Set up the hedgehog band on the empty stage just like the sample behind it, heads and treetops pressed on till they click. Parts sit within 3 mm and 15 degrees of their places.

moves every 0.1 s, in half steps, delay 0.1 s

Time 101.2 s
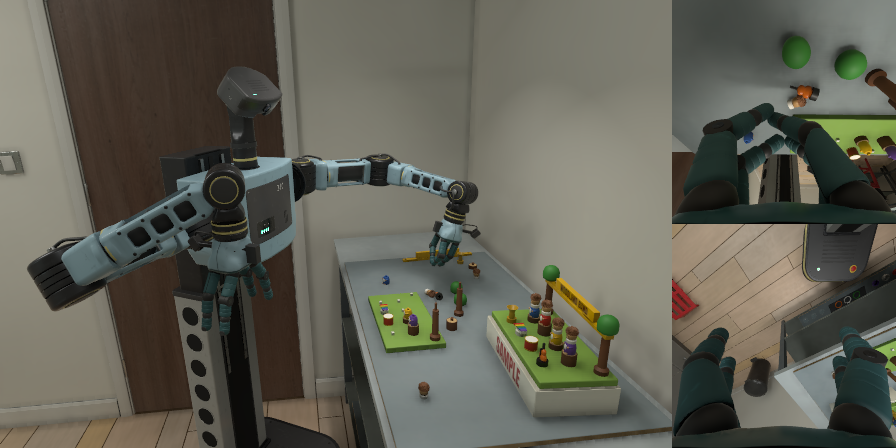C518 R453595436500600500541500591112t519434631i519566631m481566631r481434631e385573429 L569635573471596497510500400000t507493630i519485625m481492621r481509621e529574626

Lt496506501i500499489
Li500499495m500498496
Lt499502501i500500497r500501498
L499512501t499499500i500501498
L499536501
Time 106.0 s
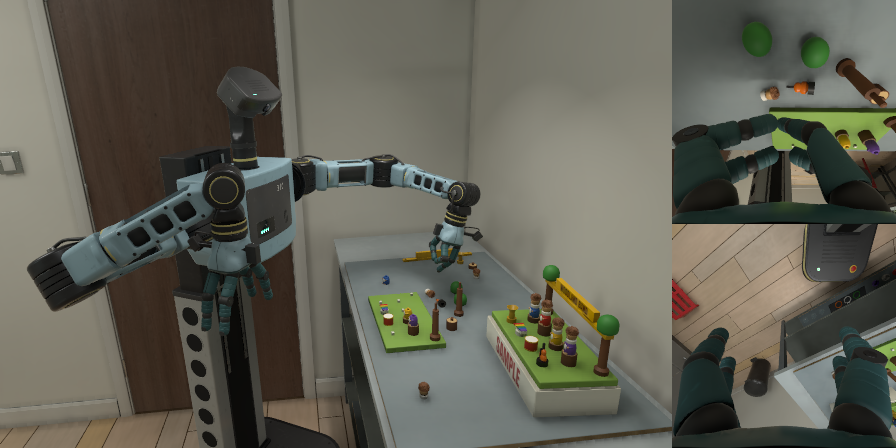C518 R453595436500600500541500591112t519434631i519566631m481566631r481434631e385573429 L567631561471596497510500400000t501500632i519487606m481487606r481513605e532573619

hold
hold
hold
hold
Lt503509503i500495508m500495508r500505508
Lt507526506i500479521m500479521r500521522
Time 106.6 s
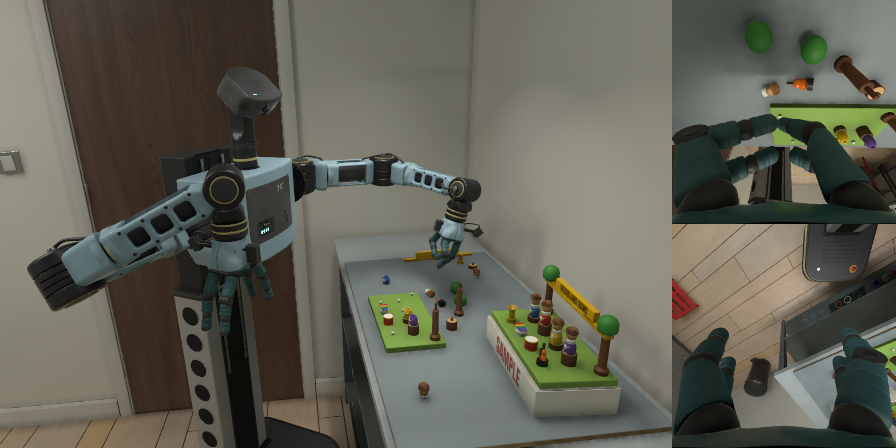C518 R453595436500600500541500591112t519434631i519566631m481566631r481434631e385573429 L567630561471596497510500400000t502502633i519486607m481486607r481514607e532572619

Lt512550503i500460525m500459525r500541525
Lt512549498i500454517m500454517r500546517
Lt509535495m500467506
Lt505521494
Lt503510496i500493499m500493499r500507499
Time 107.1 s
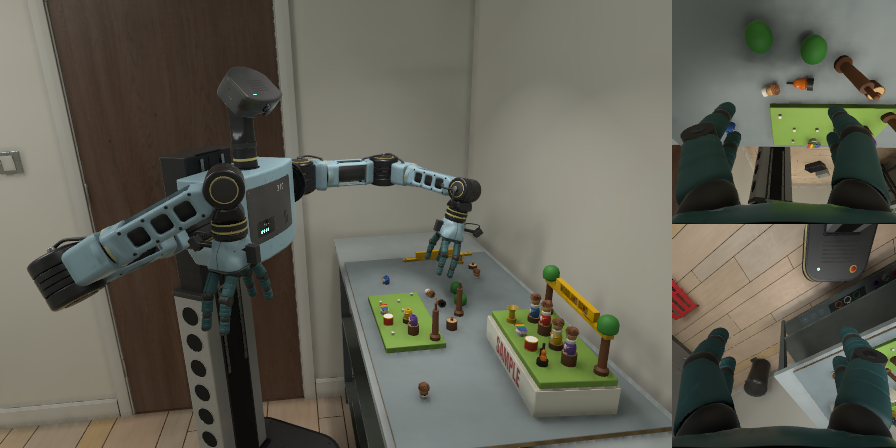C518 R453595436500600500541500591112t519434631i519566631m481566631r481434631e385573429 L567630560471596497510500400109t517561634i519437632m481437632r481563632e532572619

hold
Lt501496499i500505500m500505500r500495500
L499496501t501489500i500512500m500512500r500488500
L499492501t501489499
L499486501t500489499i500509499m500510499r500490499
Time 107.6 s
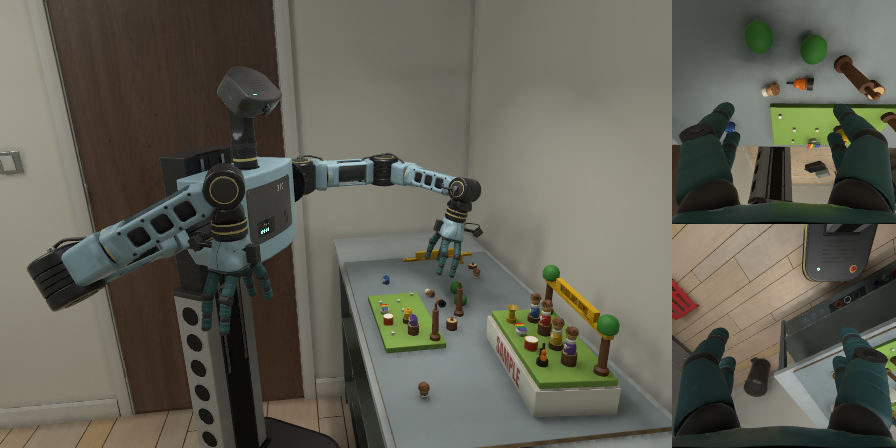C518 R453595436500600500541500591112t519434631i519566631m481566631r481434631e385573429 L567630561471596497510500400096t519555631i519444632m481444632r481556632e532572619

L499482501t500489499i500509499m500510499r500490499
L499480501500502500500t500488500i500510499m500510499r500489499
L499484501499506499500t500487501i500511500m500511500r500489500
L499492501500514497500t500487500i500512500m500512500r500488500
L499500501500520494500t500488500i500512500m500512500r500488500
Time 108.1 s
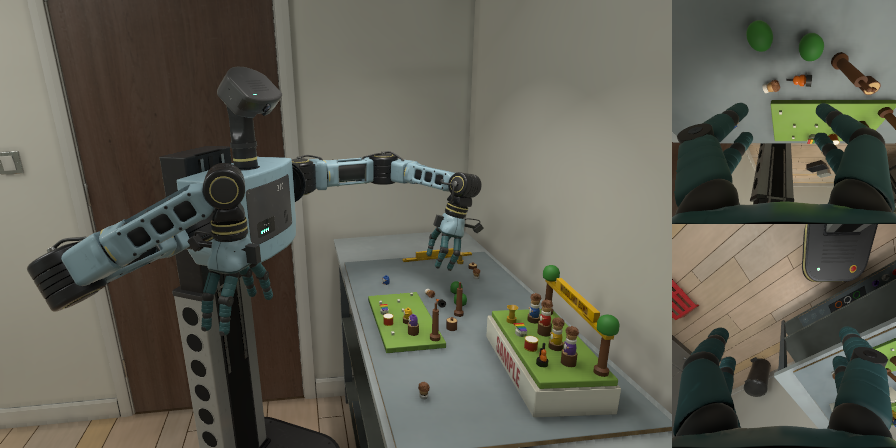C518 R453595436500600500541500591112t519434631i519566631m481566631r481434631e385573429 L568626561472596498506500400062t519537631i519458631m481459631r481541631e532571619

L497508500500524494500t500489500i500512500m500512500r500488500
L497514500499528493500t500495500i500512500m500512500r500489500
L497516500499530493500t500496500i500505500m500505500r500495500
L496516501499530493500i500505500m500505500r500495500
L496516501499530493500t500493498i500509498m500509498r500491498
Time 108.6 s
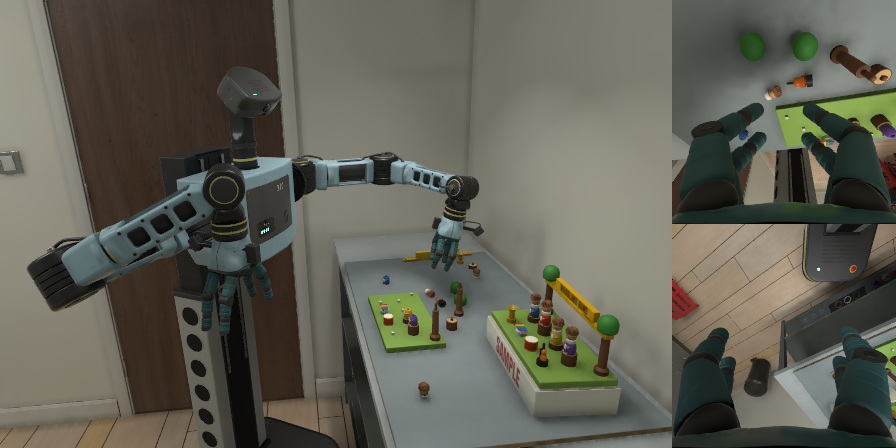C518 R453595436500600500541500591112t519434631i519566631m481566631r481434631e385573429 L567629560476597503486500401039t519526631i519471631m481472631r481528631e533572619

L496518501499530493500t500499500i500503500m500502500r500498500
L496518501499530493500e500500500
L496518501499530493500t500503501e500500500
L496516501496530493500e500496503
L496516501496532493500e498502504
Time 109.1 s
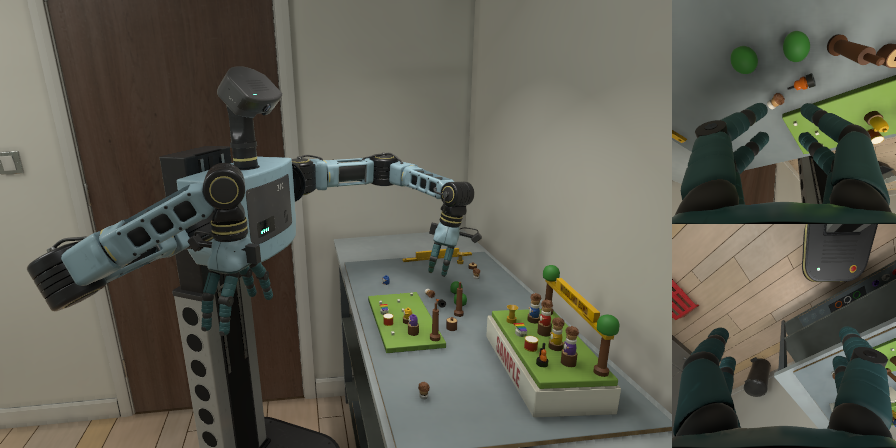C518 R453595436500600500541500591112t519434631i519566631m481566631r481434631e385573429 L567633560483598507464500407035t519525631i519475631m481475631r481526631e533572619

L497516503496530493500e498506504
L496518501496530493500e498508504
L496518501495530494500e497502508
L494518503495530494500e497506508
L494516503496530496500e497502508
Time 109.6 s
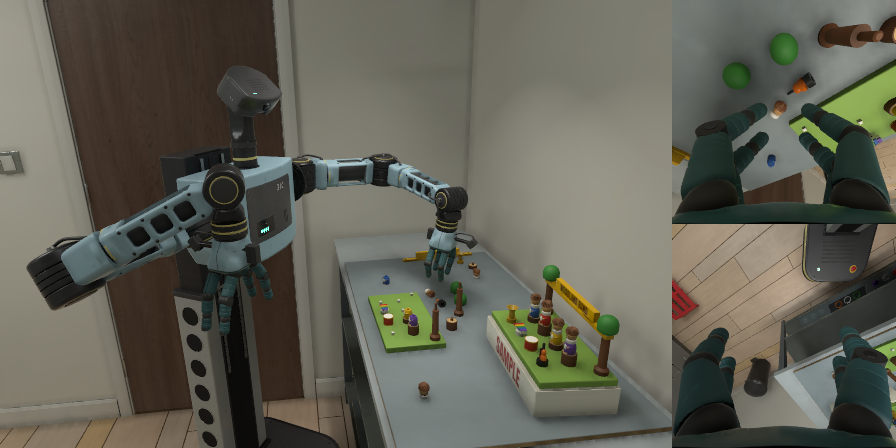C518 R453595436500600500541500591112t519434631i519566631m481566631r481434631e385573429 L566637560489599507443500418035t519526631i519475631m481474631r481526631e532573621

L494516503496530496500e495506510
L494516503495530494500e497502508
L494516503495532494500e495508510
L493518504495532494500e494504514
L494518505495530494500e494504514
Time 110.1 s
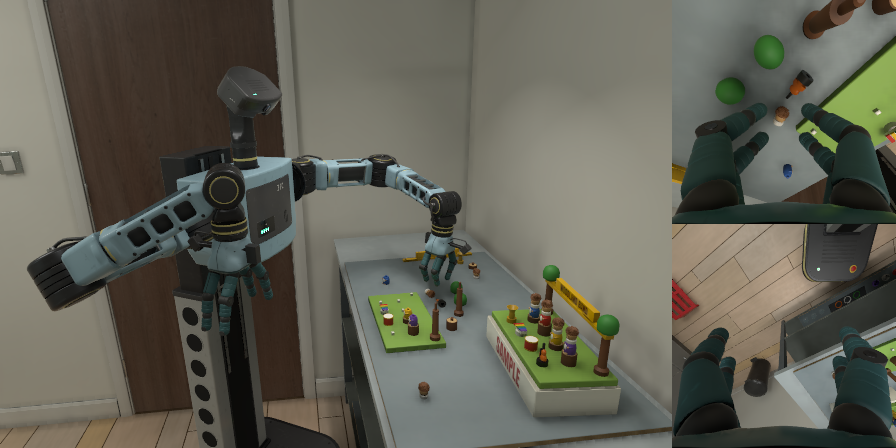C518 R453594436500600500541500591112t519434631i519566631m481566631r481434631e385573429 L566641561494600506427500432035t519526631i519475631m481474631r481526631e531573623

L493518504493530495500e494504514
L494516503494530497500e495504510
L494516505494530497500e494510511
L494516505494528497500e494508511
L493516504494524497500
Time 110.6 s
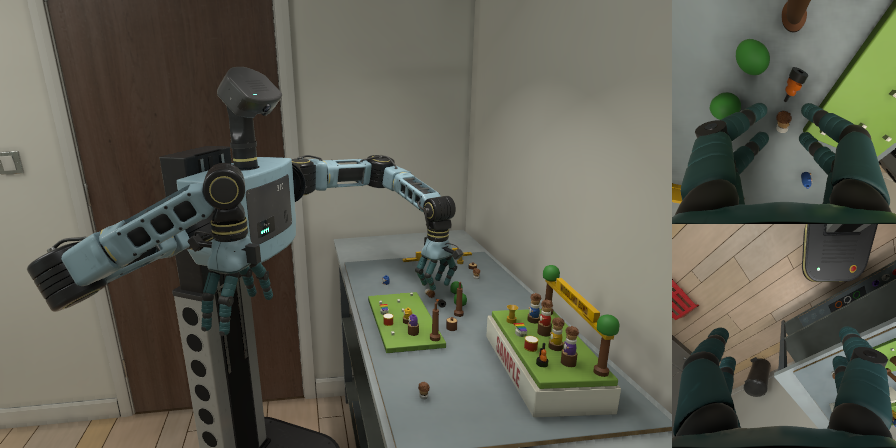C518 R453594436500600500541500591112t519434631i519566631m481566631r481434631e385573429 L565645561499600502412500452035t519526631i519475631m481474631r481526631e529575626

L496516504494520497500
L497512503
L499510501
L499506501500502500500
hold
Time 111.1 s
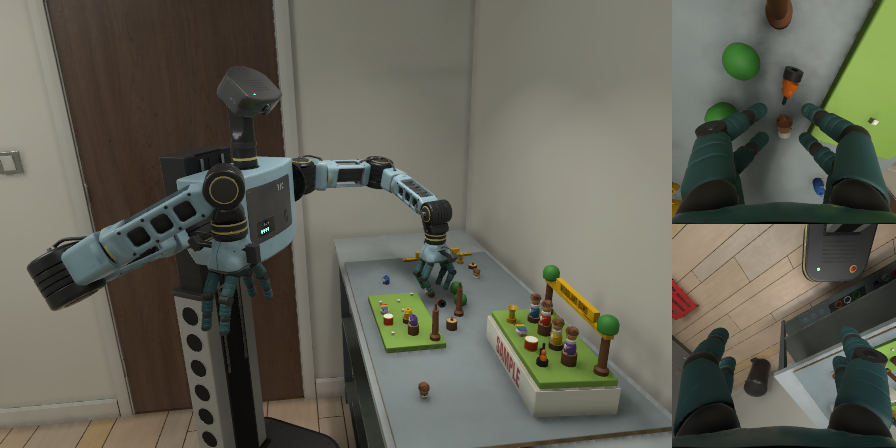C518 R453595436500600500541500591112t519434631i519566631m481566631r481434631e385573429 L564648561500600500408500460035t519526631i519475631m481474631r481526631e529576627

hold
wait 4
L497512500r500499500
L497526500500502500500
L497534500
L499532501
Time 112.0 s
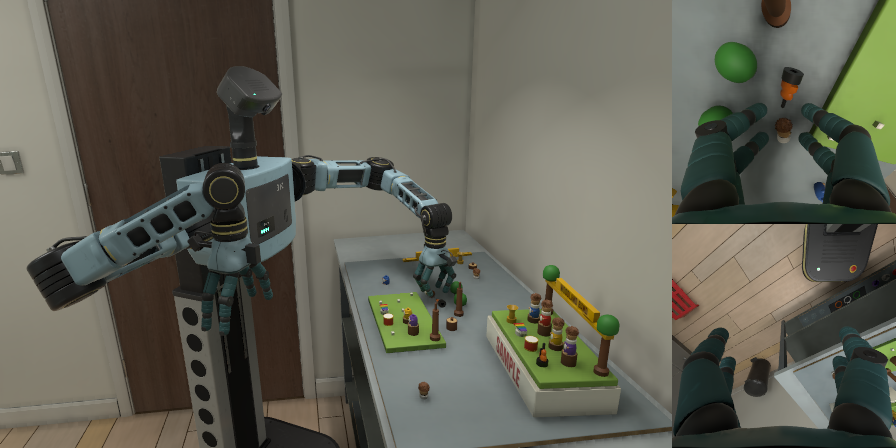C518 R453595436500600500541500591112t519434631i519566631m481566631r481434631e385573429 L564651561500600500408500460035t519526631i519475631m481474631r481525631e529577627

L499526501
L499518501
L499508501
hold
hold
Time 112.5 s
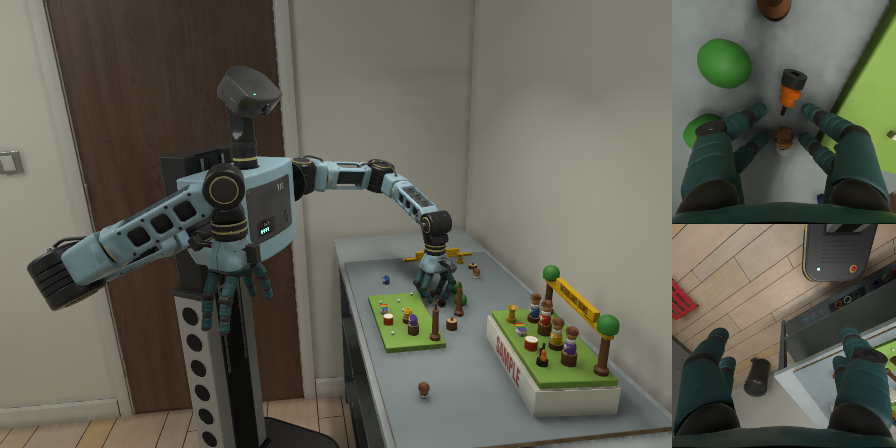C518 R453595436500600500541500591112t519434631i519566631m481566631r481434631e385573429 L564655561500600500408500461035t519526631i519475631m481474631r481525631e529579626

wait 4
Lm500510501r500491501
Lm500519494r500481494
Lm500519494r500482494
Lm500518493r500482493
Lm500518492r500482492
hold
hold
hold
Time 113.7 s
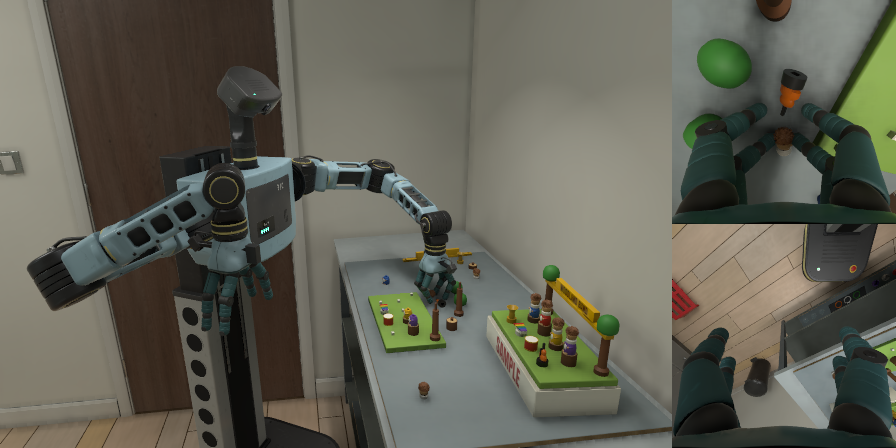C518 R453595436500600500541500591112t519434631i519566631m481566631r481434631e385573429 L564655561500600500408500461035t519526631i519475631m481484630r481515630e529579626

hold
Le497512503
Le493532504
Le485552508
Le483562505
Le480566502
Le479566497
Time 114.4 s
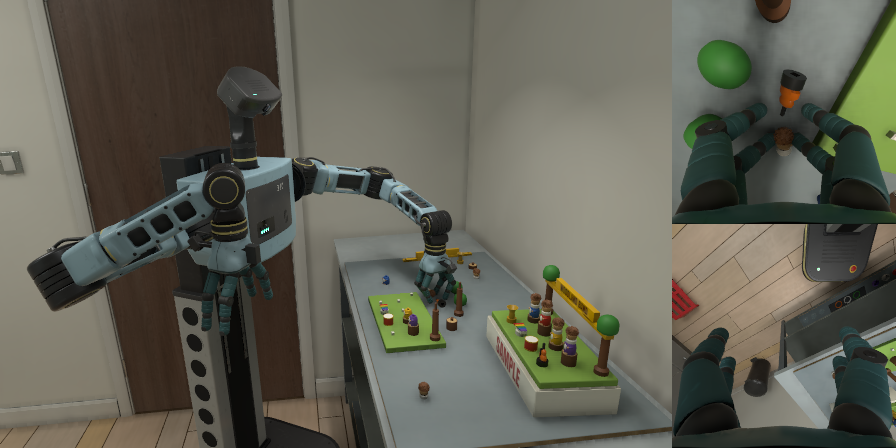C518 R453595436500600500541500591112t519434631i519566631m481566631r481434631e385573429 L564655561500600500408500461035t519526631i519475631m481484630r481515630e526589627

Le475572493
Le472574487
Le470576481
Le467576473
Le464578466
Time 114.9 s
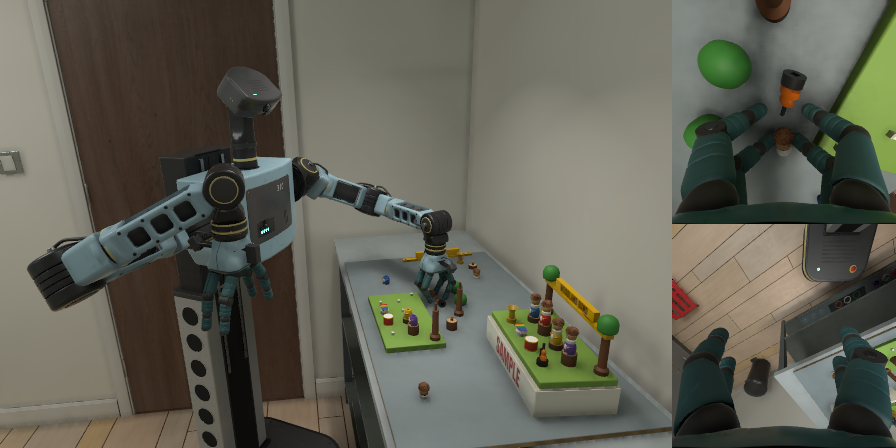C518 R453594436500600500541500591112t519434631i519566631m481566631r481434631e385573429 L564655561500600500408500461035t519526631i519475631m481484630r481515630e520604624

Le461578457
L497496503e469560463
L497488503499500499500e481534479
L498478507493498495500e487512504
L502470514483496491500
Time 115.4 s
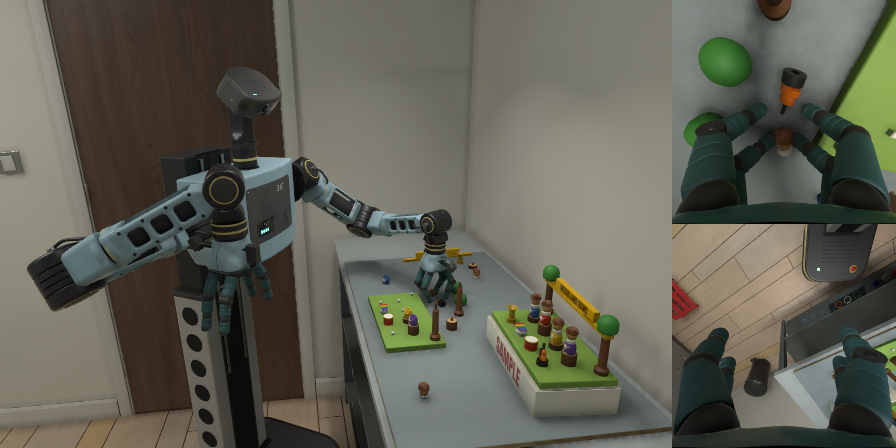C518 R453595436500600500541500591112t519434631i519566631m481566631r481434631e385573429 L564654562500600499408500461035t519526631i519475631m481484630r481515630e514615619

L501470526471494486500
L501476534459492481500
L502482541452490476500
L502486544448490475500e408502586
L502488547446490473500e394508574
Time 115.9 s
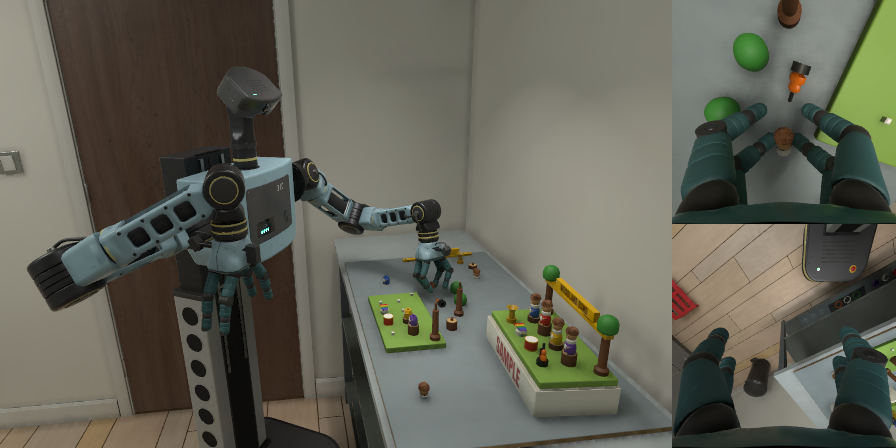C518 R453595436500600500541500591112t519434631i519566631m481566631r481434631e385573429 L565649567513596474410500456035t519526631i519475631m481484630r481515630e502615635

L500490548446488470500e384516556
L500492548448488469500e378524535
L500494548448488469500
L499498550449486468500
L500500551449486468500
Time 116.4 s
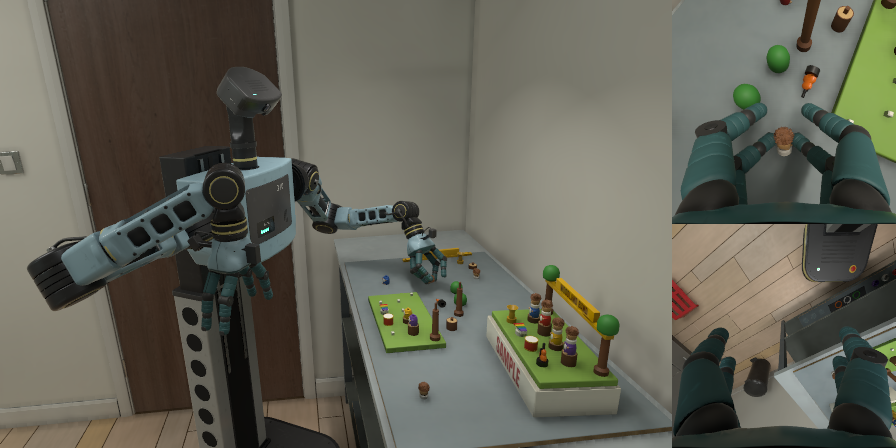C518 R453594436500600500541500591112t519434631i519566631m481566631r481434631e385573429 L566646576534573441414499449035t519526631i519475631m481484630r481515630e477620642

L499502550449486465500
L499502550449486465500
L498508545455486465500
L498514540462488470500
L497518527471490477500
